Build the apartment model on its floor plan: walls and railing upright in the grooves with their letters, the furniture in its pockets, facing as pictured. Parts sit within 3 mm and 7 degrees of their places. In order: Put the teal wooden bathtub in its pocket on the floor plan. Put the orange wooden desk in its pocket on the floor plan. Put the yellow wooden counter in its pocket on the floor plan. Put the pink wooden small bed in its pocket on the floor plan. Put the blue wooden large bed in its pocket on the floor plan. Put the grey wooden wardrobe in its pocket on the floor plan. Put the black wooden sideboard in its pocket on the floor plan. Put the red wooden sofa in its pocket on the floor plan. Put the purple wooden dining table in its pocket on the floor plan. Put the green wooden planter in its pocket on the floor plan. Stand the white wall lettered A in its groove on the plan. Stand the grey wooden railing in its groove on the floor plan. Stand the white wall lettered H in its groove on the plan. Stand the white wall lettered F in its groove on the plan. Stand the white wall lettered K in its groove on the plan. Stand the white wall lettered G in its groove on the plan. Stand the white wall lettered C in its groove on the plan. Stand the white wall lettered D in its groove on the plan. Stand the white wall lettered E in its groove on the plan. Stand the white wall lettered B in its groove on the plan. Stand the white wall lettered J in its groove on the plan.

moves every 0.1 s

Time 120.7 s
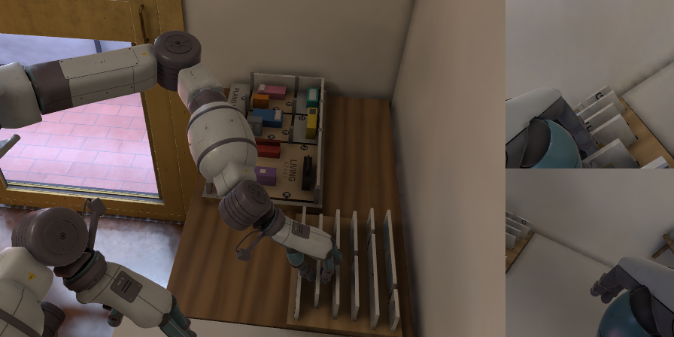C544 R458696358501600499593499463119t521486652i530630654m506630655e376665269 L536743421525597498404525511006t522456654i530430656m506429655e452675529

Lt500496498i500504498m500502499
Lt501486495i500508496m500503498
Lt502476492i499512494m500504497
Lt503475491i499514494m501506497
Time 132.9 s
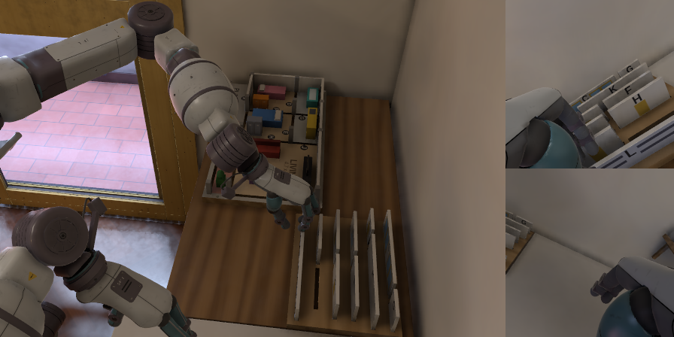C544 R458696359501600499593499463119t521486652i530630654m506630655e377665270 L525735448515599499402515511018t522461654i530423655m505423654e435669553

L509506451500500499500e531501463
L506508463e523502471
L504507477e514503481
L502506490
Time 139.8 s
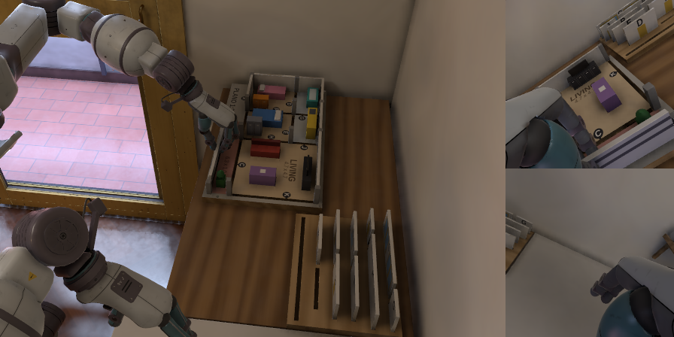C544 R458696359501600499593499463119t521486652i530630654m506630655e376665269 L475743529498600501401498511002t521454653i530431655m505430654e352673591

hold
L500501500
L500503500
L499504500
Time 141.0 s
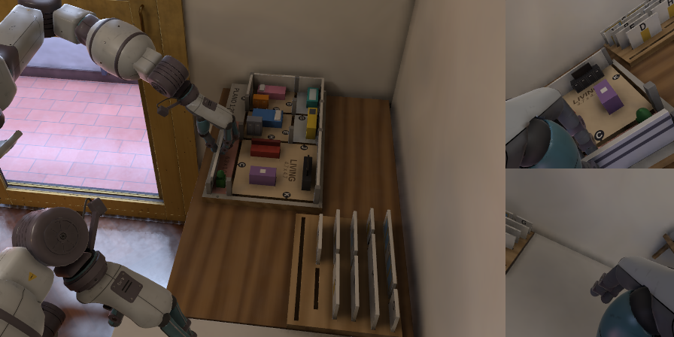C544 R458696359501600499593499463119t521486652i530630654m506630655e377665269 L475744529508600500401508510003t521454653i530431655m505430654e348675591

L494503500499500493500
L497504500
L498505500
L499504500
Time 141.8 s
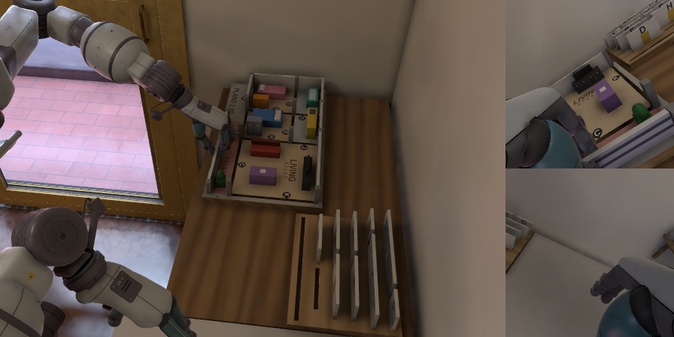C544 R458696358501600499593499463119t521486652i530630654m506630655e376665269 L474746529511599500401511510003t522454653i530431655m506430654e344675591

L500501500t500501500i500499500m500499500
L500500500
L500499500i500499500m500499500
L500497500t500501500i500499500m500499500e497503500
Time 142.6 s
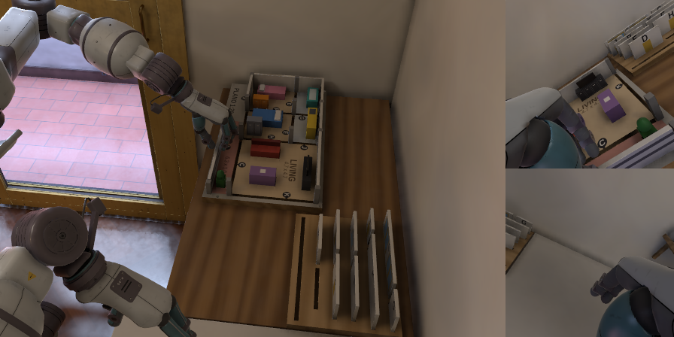C544 R458696359501600499593499463119t521486652i530630654m506630655e377665269 L475738527512599500401512510014t521459653i530425655m505425654e344676591

L521472467500500498500
L526479458500501498500
L529487452500501498500
L530492450500500497500
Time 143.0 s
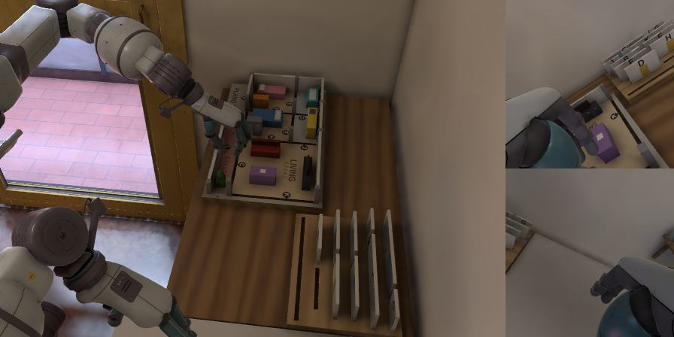C544 R458696359501600499593499463119t521486652i530630654m506630655e377665270 L485730510514599499402514511017t521461653i530423655m505424654e362674590

L530497450500500497500
L530500450500500497500
L530501450499500497500
L530501450499500497500
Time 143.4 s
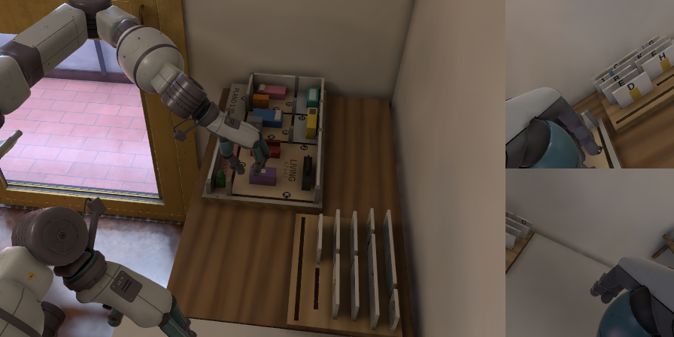C544 R458696359501600499593499463119t521486652i530630654m506630655e377665270 L498730490518598499402518510017t521461653i530423655m505424654e387671584

L530501451500500497500
L530501450500500497500e558491472
L530501451500500496500e555489470
L530500450
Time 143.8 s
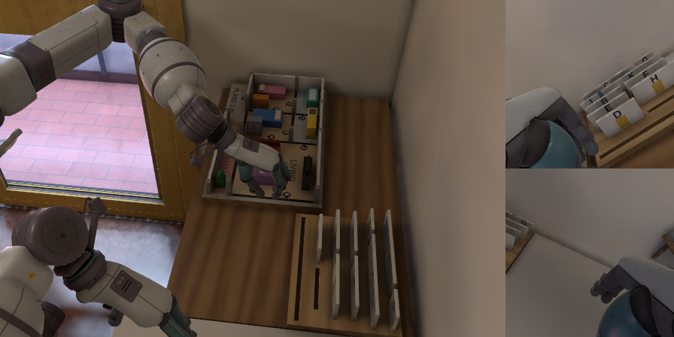C544 R458696359501600499593499463119t521486652i530630654m506630655e376664270 L510730470522598498403522510017t521461653i530423655m505424654e410667573

L530501450500501497500
L531500450500501497500
L530501451499500496500
L530502451499500496500e542497459
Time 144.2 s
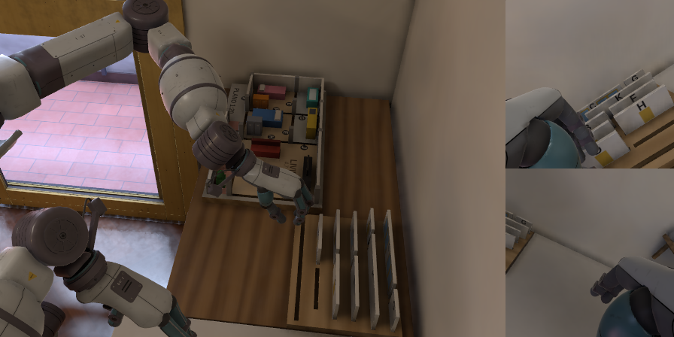C544 R458696359501600499593499463119t521486652i530630654m506630655e377665270 L523730450526597498404526511017t521461653i530423655m505424654e429666558

L530501450e540497457
L530501450500500497500e538497455
L530502450500500496500e535500454
L530503451500500496500e532502453
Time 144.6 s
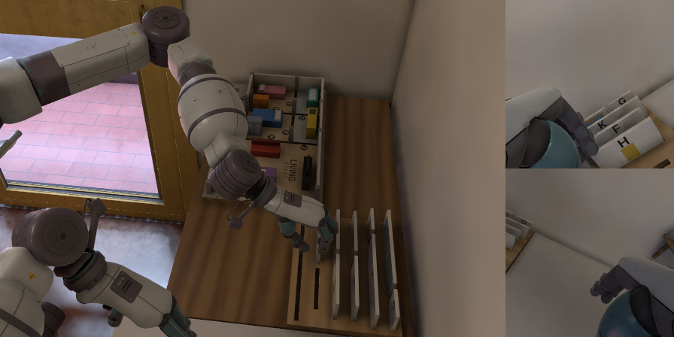C544 R458696358501600499593499463119t521486652i530630654m506630655e377665270 L535731429529596498405529511017t521461653i530423655m505424654e445665540

L529503454500500497500e528503455
L526505458499500497500e524506458
L520507468e517507468
L513507479500500498500e510505480
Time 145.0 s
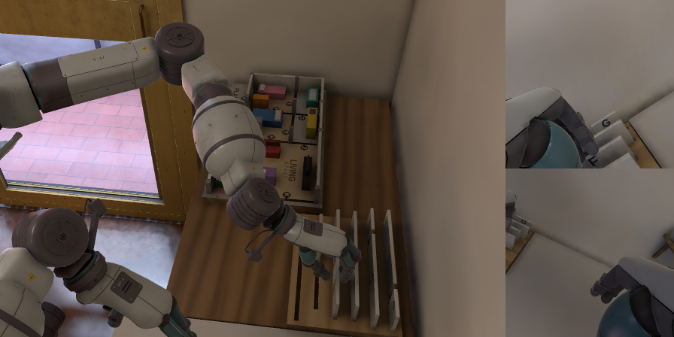C544 R458696358501600499593499463119t521486652i530630654m506630655e377665269 L545733413531595497406531511017t521461653i530423655m505424654e455666523

L506504492500500498500e504502491
L501503499
hold
L500500500
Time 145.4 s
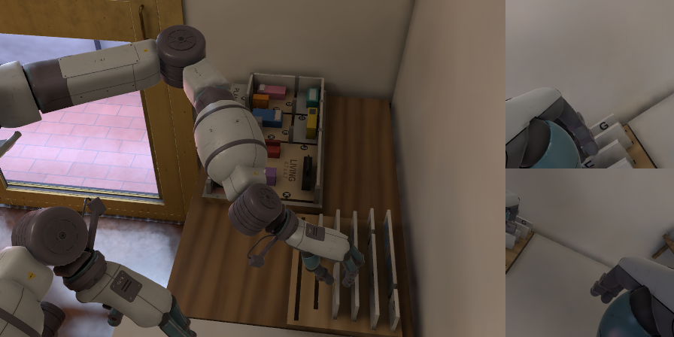C544 R458696359501600499593499463119t521486652i530630654m506630655e376665269 L545734412533594497406533510017t521461653i530423655m505424654e456667521

hold
hold
L500505500
L501511500500501500500
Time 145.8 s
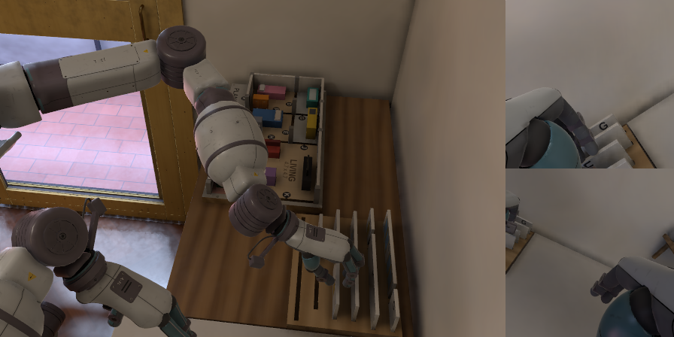C544 R458696358501600499593499463119t521486652i530630654m506630655e376665269 L546735412533594497406533511017t521461653i530423655m505424654e456667520

L501518500
L500520500t500498500i500502500m500501500
L500518501t500495500i500506500m500505500
L500513501t500495500e501504498
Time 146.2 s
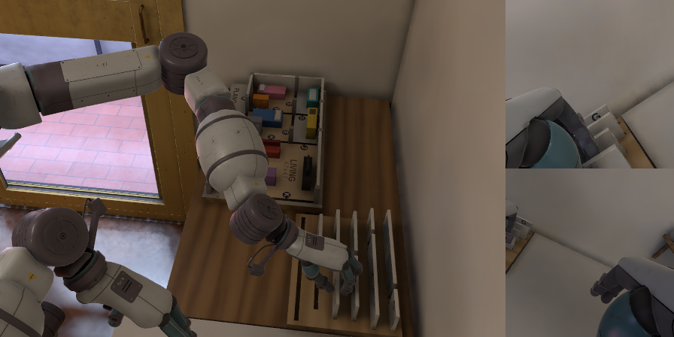C544 R458696358501600499593499463119t521486652i530630654m506630655e376665269 L546742412533594497406533511011t521458653i530427655m505426654e456671520

L500507500t500495500i500506500m500505500
Lt500496500i500506500m500505500
Lt500501500i500501500m500502500
Lt501492497i500506497m501502498
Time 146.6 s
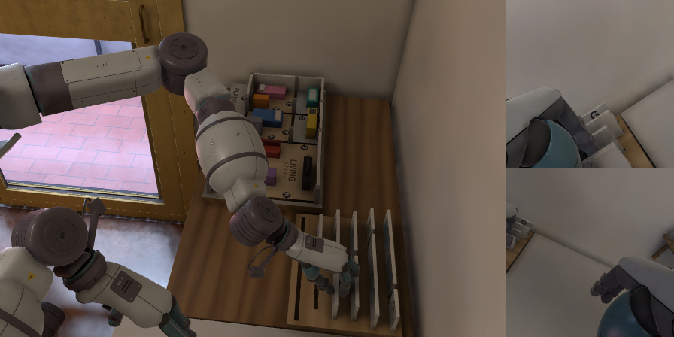C544 R458696359501600499593499463119t521486652i530630654m506630655e377665269 L546743412533594497406533511007t521457654i530430655m505430655e457671520

Lt502482494i499511495m501504497
L500498500t503476491i499515494m501506497
L500492500
L500485500
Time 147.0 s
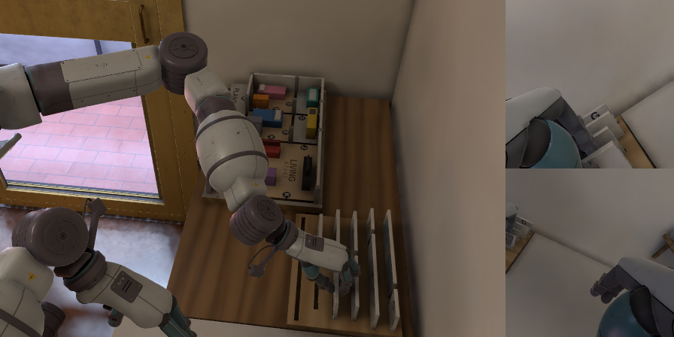C544 R458696358501600499593499463119t521486652i530630654m506630655e377665269 L546741412533594497406533511003t521454653i529431655m506430654e457671520

L500479500
L500471501e498485504
L501461502500499500500e498480504
L499457509500497501500e496478507
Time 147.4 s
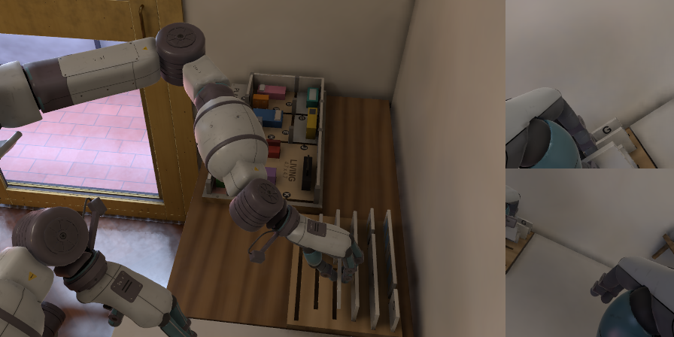C544 R458696359501600499593499463119t521486652i530630654m506630655e377665269 L546728413533594497406533510003t521454653i529431654m506430654e456666521

L495461521500493501500e492483515
L492467535500488501500e489485520
L489478547500484502500e487492524
L489485553500482502500e485493526
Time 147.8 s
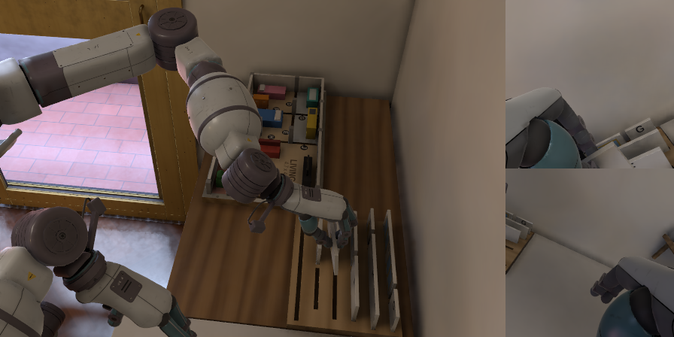C544 R458696359501600500593499463119t521486652i530630654m506630655e376665269 L542717428531595502405531494003t521454653i529431654m506430654e452660529

L488493556500481502500e484497527
L488495557499481502500e483497527
L487501558500481502500e483501526
L487501558500480502500e483503525
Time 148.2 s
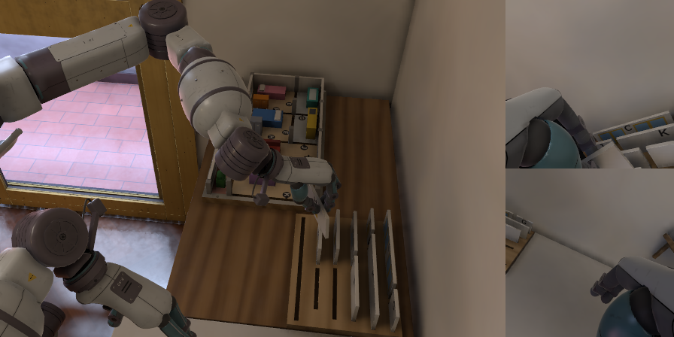C544 R458696358501600500593499463119t521486652i530630654m506630655e376665269 L537715451528596508409529470003t521454653i529431654m506430654e445659540

L488501557500480502500e484502522
L487502558499480502500e482502523
L488501558499480502500e482502522
L488501558499480502500e482503521
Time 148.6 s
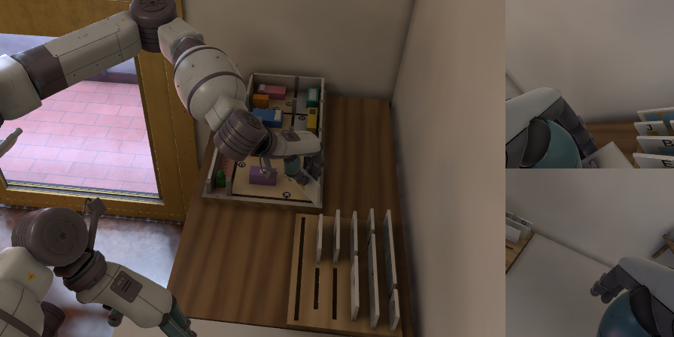C544 R458696359501600500593499463119t521486652i530630654m506630655e376665269 L532716474523597512420526446003t521454653i529431654m506430654e437660550

L488502558500481502500e482504520
L488502558500481501500e482504519
L487502558499480501500e480504520
L487502558499480501500e481504518
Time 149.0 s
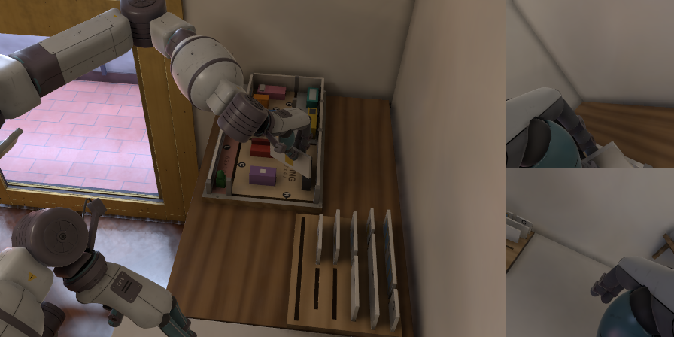C544 R458696358501600500593499463119t521486652i530630654m506630655e376665269 L526716497518597516437523426003t521454653i529431654m506430654e429662558

L488501558499481502500e480502519
L488502558499481502500
L488501559499480501500
L488502559499480501500
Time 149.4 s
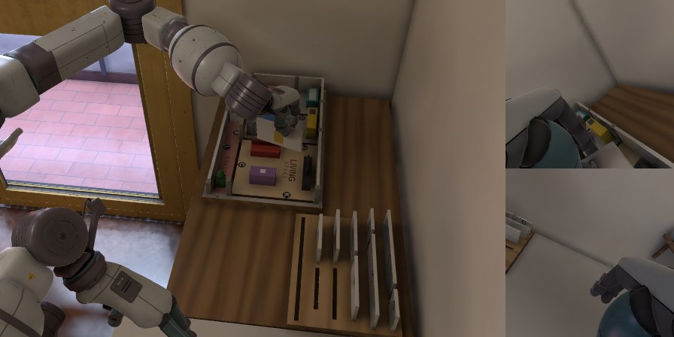C544 R458696358501600500593499463119t521486652i530630654m506630655e376665269 L521717520512598517458521411003t521454653i529431654m506430654e421664566

L487503559499481501500
L488503557499481500500
L488504554499482500500
L490506544499485500500e488501509
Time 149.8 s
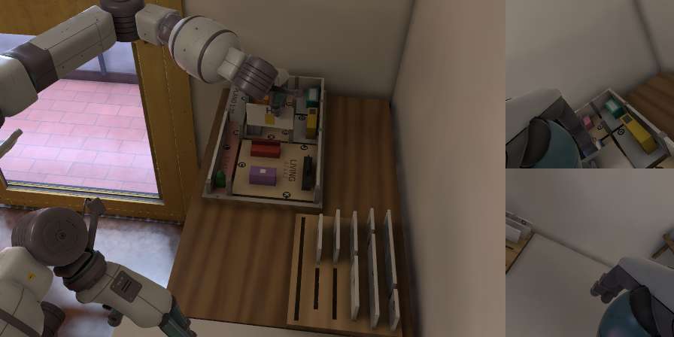C544 R458696359501600499593499463119t521486652i530630654m506630655e376665269 L516718543507598517482518403003t521454653i529431654m506430654e413666571

L494508531500490501500e492500505
L497506518501494500500e497499502
hold
hold
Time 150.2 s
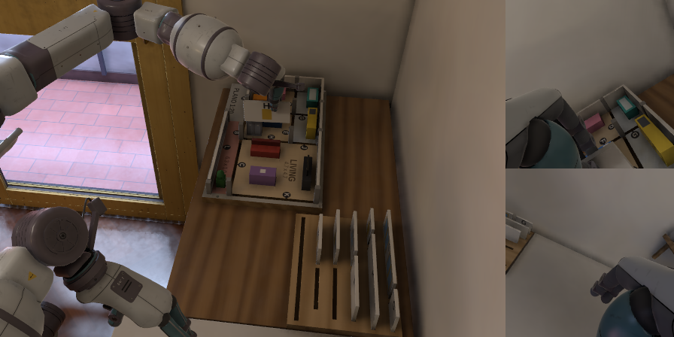C544 R458696359501600499593499463119t521486652i530630654m506630655e376665269 L514720549506598517489518402003t521454653i529431654m506430654e410666573

hold
hold
L500505500502499501500
L500510499504498502500
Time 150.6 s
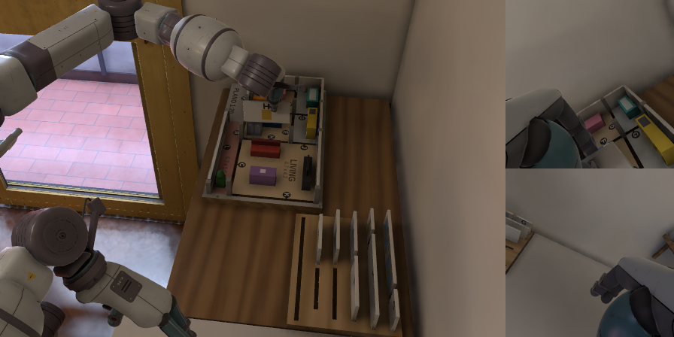C544 R458696359501600499593499463119t521486652i530630654m506630655e376665269 L514722549505598519490520402003t521454653i529431654m506430654e411666573

L500511499
L500508500
L498505500
L497503500
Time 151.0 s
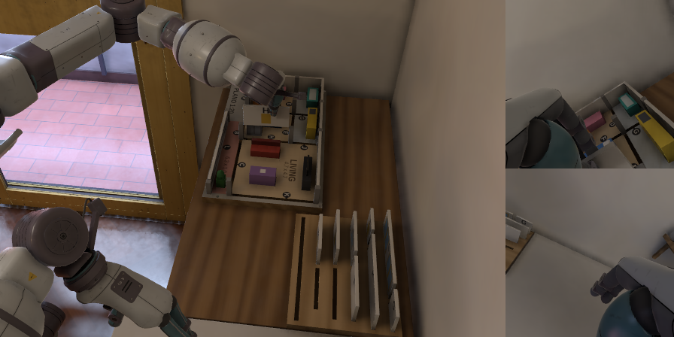C544 R458696359501600499593499463119t521486652i530630654m506630655e376665269 L514725549504598521491522403003t521454653i529431654m506430654e413667572

L498504501
L500508501499500501500
L502514502497500503500
L503518502495500503500
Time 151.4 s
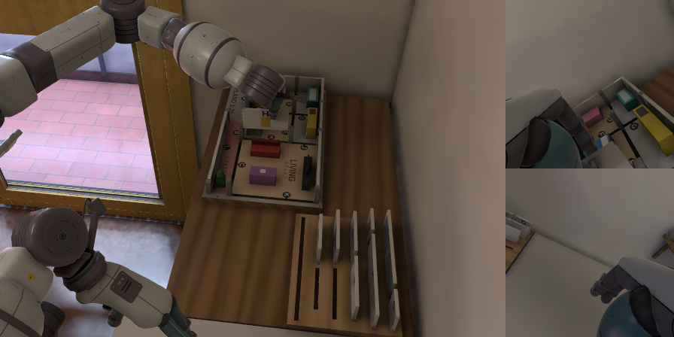C544 R458696358501600499593499463119t521486652i530630654m506630655e376665269 L514729550502598519490519402003t521454653i529431654m506430654e413667572

L502521503493500503500
L501522504493500502500
L501519504494500501500
L500515503495500501500
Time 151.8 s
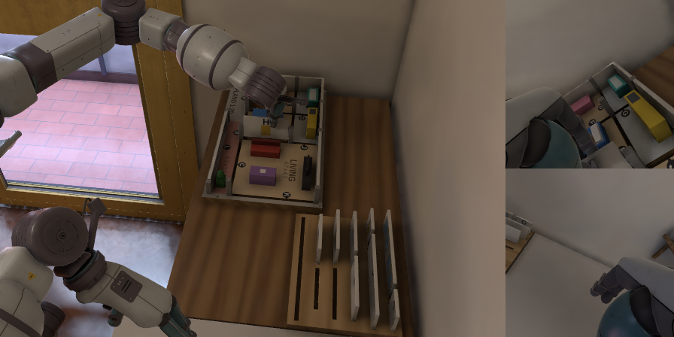C544 R458696359501600499593499463119t521486652i530630654m506630655e376665269 L515737551499599510490510401003t521454653i529431654m506430654e412668572

L500509502
L500503501498500500500
hold
hold
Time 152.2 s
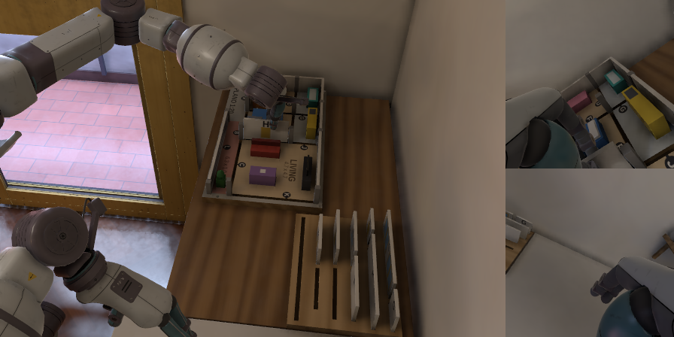C544 R458696359501600499593499463119t521486652i530630654m506630655e376665269 L514739551499600508490507401003t521454653i529431654m506430654e412669572

hold
L500501500
L501502499
L501503499
L500503499
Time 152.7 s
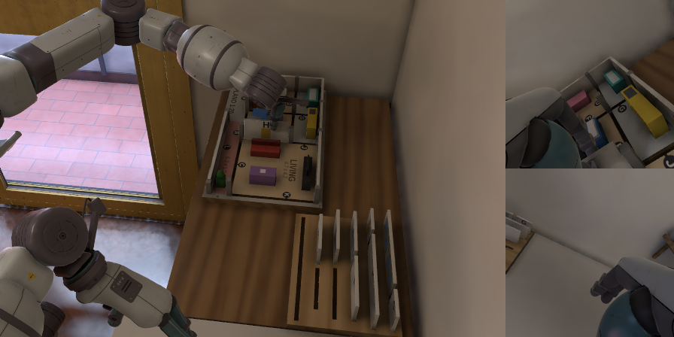C544 R458696359501600499593499463119t521486652i530630654m506630655e376665269 L515739551499600508490507401003t521454653i529431654m506430654e412669572

L500503501
L500501503
L500501503501500500500
L500501502504500499500
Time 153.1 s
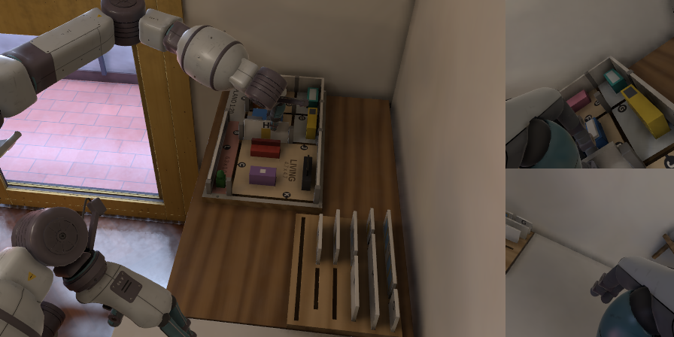C544 R458696359501600499593499463119t521486652i530630654m506630655e376665269 L515740551499600508490508401003t521454653i529431654m506430654e412669572

L500501498507500499500
L500501494509500499500
L500501493509500499500
L499503494507500499500e508497495
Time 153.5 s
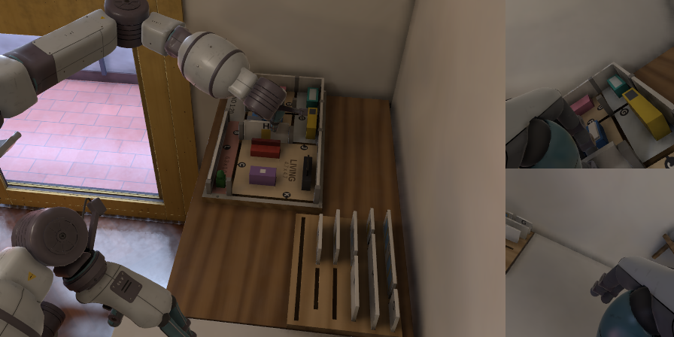C544 R458696358501600499593499463119t521486652i530630654m506630655e376665269 L515740550500598518490518402003t521454653i529431654m506430654e415670570

L499504496e506496496
L499504497e503498498
L500504498e501502499
hold
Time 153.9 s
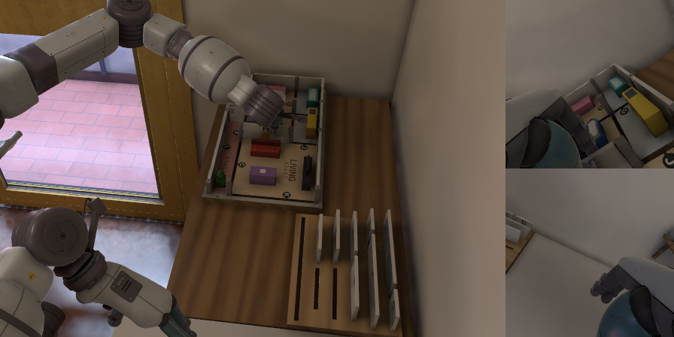C544 R458696359501600499593499463119t521486652i530630654m506630655e377665269 L514742549501598521490521403003t521454653i529431654m506430654e416669569

hold
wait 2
Lt503481493i500512495
L500501500t501492498i500505498m500502499
Lt500501500i500499500m500499500
